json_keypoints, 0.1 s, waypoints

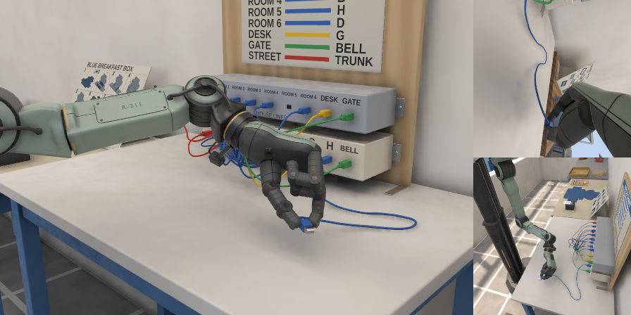R 260 -506 70, -63 -42 -66, 51 -86 6, 2, tips 17 41 148, 22 70 149, 8 54 76, -14 51 68. Base. Camera -422 -690 366, 88 38 -27, 39 -92 -2
{"arm": {"points": [335.7, -455.6, 149.3, 254.8, -496.2, 69.8, 266.0, -515.2, 71.2], "thumb": [17.0, 40.8, 148.0], "index": [21.9, 70.3, 149.2], "middle": [8.2, 53.7, 76.2], "ring": [-13.6, 51.2, 67.8]}, "base": [0.0, 0.0, 0.000]}

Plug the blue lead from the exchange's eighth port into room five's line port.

{"arm": {"points": [364.6, -425.8, 226.4, 299.0, -479.4, 140.8, 313.8, -492.9, 140.2], "thumb": [19.1, 52.1, 145.0], "index": [23.5, 59.5, 146.3], "middle": [8.2, 53.7, 75.2], "ring": [-13.6, 51.2, 67.9]}, "base": [0.2, 0.0, -0.001]}
